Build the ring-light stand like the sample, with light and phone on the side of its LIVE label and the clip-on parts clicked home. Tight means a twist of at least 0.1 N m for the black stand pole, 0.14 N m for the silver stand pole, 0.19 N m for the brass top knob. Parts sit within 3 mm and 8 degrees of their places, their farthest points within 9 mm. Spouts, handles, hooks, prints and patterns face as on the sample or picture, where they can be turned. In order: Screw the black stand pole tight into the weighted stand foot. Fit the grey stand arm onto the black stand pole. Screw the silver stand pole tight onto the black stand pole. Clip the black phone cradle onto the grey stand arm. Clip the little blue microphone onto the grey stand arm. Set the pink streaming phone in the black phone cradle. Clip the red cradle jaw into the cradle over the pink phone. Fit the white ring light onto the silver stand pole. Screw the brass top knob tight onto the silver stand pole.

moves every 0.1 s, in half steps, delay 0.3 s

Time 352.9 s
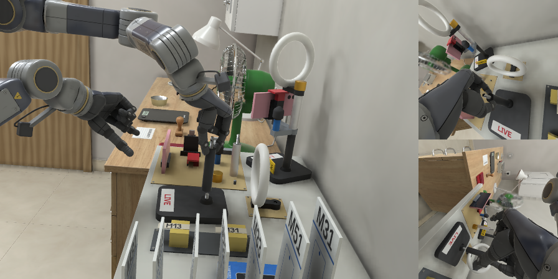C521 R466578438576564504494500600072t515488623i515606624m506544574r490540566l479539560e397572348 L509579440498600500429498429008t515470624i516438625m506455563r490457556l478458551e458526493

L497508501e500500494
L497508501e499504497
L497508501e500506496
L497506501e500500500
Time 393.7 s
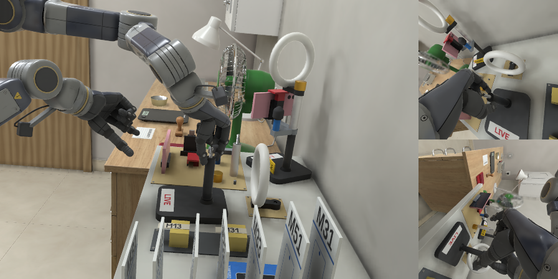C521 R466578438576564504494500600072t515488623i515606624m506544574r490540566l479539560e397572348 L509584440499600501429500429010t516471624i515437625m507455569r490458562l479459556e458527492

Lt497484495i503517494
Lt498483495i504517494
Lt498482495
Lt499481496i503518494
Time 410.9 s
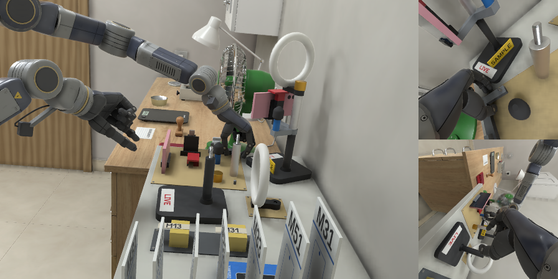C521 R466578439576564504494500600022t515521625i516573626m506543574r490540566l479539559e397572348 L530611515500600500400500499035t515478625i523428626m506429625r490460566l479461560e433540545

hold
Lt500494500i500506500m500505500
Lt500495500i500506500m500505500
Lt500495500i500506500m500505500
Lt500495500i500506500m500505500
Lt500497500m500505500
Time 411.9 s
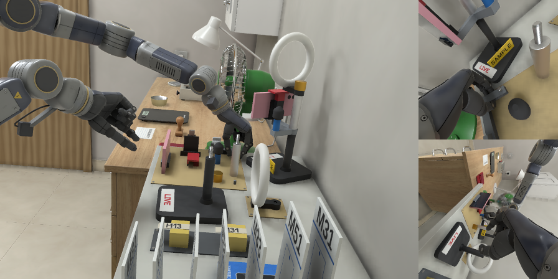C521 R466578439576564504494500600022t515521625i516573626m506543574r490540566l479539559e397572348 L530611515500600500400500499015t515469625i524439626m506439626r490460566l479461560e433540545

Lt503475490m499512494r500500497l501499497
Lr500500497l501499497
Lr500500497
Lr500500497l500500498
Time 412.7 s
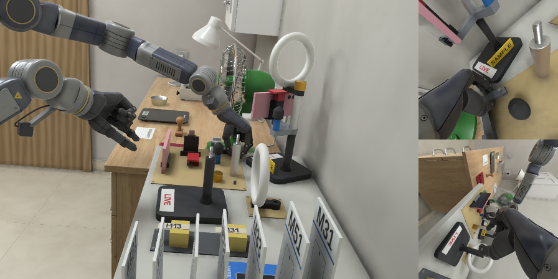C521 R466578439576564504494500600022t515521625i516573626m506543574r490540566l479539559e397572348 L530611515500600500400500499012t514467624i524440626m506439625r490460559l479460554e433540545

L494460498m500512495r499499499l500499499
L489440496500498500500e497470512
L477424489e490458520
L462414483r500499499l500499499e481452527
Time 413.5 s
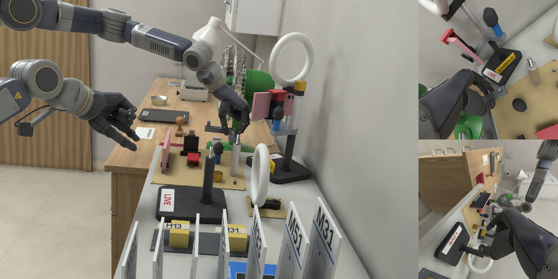C521 R466578439576564504494500600022t515521625i516573626m506543574r490540566l479539559e396572348 L522589511501600500400501498012t515467624i524440626m507439625r490458556l478458551e429528552

L430452431500498500500
L436458423499498502500e515472489
L443466415499496502500e530470478
L453470408e544476466
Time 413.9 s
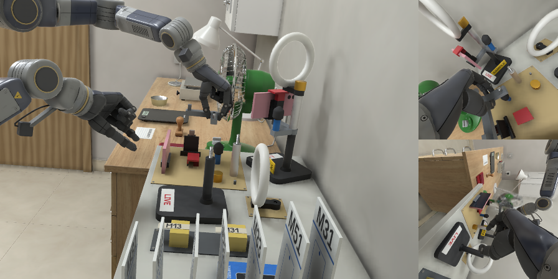C521 R466578439576564504494500600022t515521625i516573626m506543574r490540566l479539559e397572348 L507577499502600500400502496012t515467624i524440626m507439625r490458556l478458551e425521556

L464476402500498500500e554484455
L477482396500498500500e565488440
L490486395500498500500e571496423
L503488394500498500500e569494413
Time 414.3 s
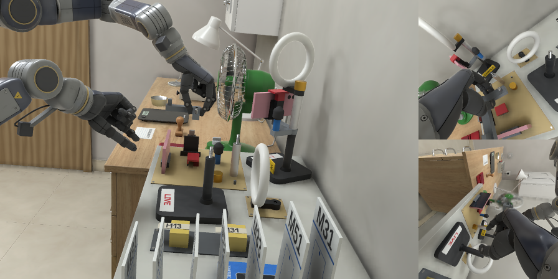C521 R466578439576564504494500600022t515521625i516573626m506543574r490540566l479539559e397572348 L497570479502600499400502494012t515467624i524440626m507439625r490458556l478458551e433516549

L515494396500498500500e564494405
L527498399500498500500e555500406
L537500403498496499500
L544508410
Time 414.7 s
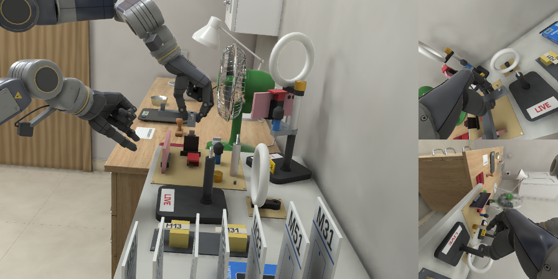C521 R466578438576565504494500600022t515521625i516573626m506543574r490540566l479539559e397572348 L498568456502600500400502492012t515467624i524440626m507439625r490458556l478458551e448514530

L541512428
L529514454499498497500
L515510478
L504504495
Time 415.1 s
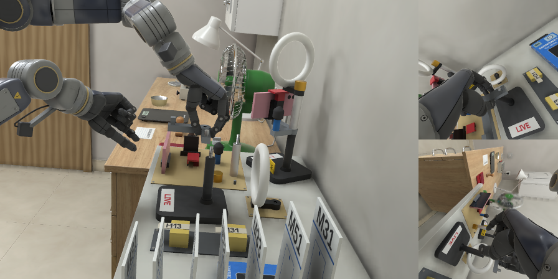C521 R466578438576564504494500600022t515521625i516573626m506543574r490540566l479539559e396572348 L507570436501600499401501490012t515467624i524440626m507439625r490458556l478458551e456516510

Lt505475490i497514494r500499500
hold
hold
hold
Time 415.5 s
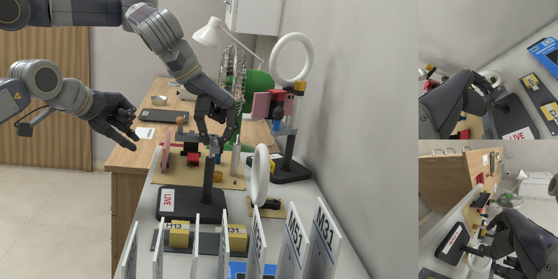C521 R466578438576564504494500600022t515521625i516573626m506543574r490540566l479539559e396572348 L509571434502600499401502489012t515467624i524440626m507439625r490457556l478458551e457518507

hold
hold
hold
L499500504
L499504504502504501500
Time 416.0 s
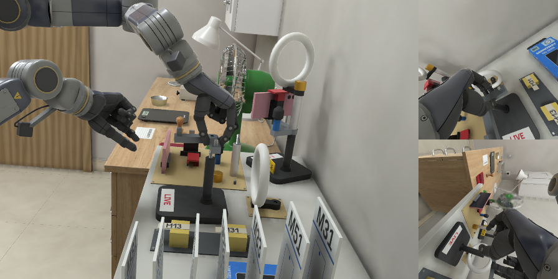C521 R466578438576564504494500600022t515521625i516573626m506543574r490540566l479539559e396572348 L509571434502600498401502489012t516467624i524440625m507439625r490457556l478458551e457518507

L497506501503506503500
L497508501503506503500e499500502
L497508501e499498502
L499508502500502500500
L497508501
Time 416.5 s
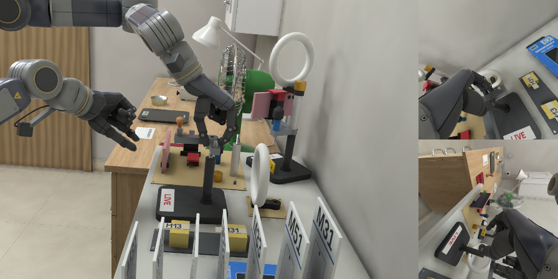C521 R466578438576564504494500600022t515521625i516573626m506543574r490540566l479539559e396572348 L509573434501600500400501492012t516467624i524440625m507439625r490457556l478458551e457518507

L497510501
L497510501
L497508501
L497508501t503475490i498514495
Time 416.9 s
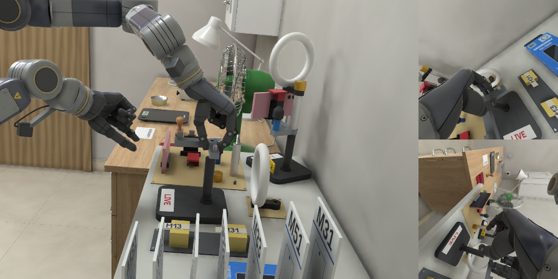C521 R466578438576564504494500600022t515521625i516573626m506543574r490540566l479539559e396572348 L509575434501600500400500494012t516467624i524440625m507439625r490457556l478458551e457519508

L497510501
L498510499
L498510499
L498508499
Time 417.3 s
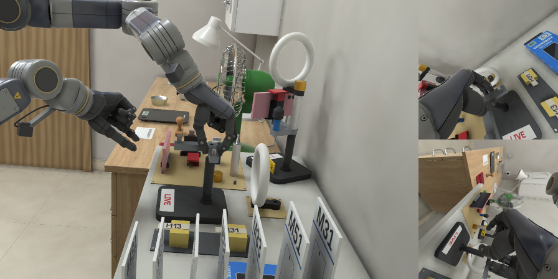C521 R466578438576564504494500600022t515521625i516573626m506543574r490540566l479539559e396572348 L509577434501600500400501494012t516467624i524440625m507439625r490457556l478458551e457520508

L497506501
L497506501
L497506501
hold
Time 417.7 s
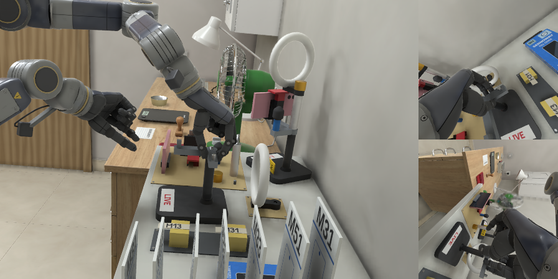C521 R466578438576564504494500600022t515521625i516573626m506543574r490540566l479539559e396572348 L509580434501600500400501494012t516467624i524440625m507439625r490457556l478458551e457521508

L498500499
hold
hold
hold
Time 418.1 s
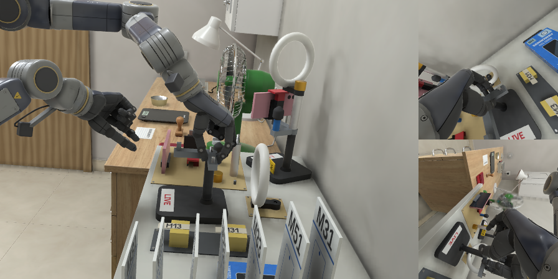C521 R466578438576564504494500600022t515521625i516573626m506543574r490540566l479539559e396572348 L509581434501600500400501494012t516467624i524440625m507439625r490457556l478458551e457522508

R510490502
R527482502
R557484503
R580492504
R578506503
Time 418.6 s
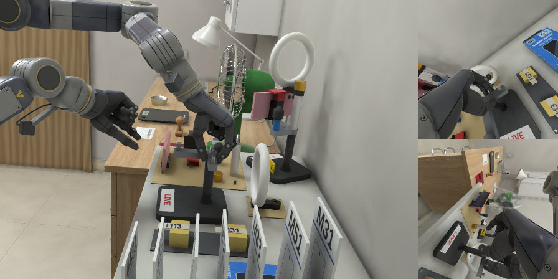C521 R469576439576564504494500600022t515521625i516573626m506543574r490540566l479539559e399570348 L509581434501600500400501494012t516467624i524440625m507439625r490457556l478458551e457522507

R563520504
R544526502
R529524503
R518516503
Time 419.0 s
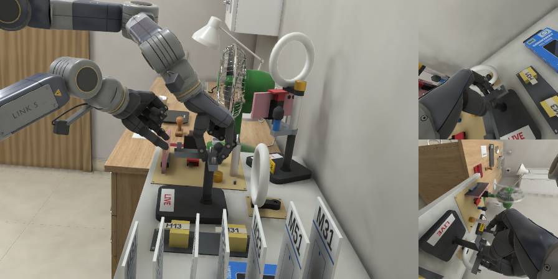C521 R486578439576565504494500600022t515521625i516573626m506543574r490540566l479539559e408565351 L509581434501600500400501494012t516467624i524440625m507439625r490457556l478458551e457522507

R510510502
R504504500
hold
hold
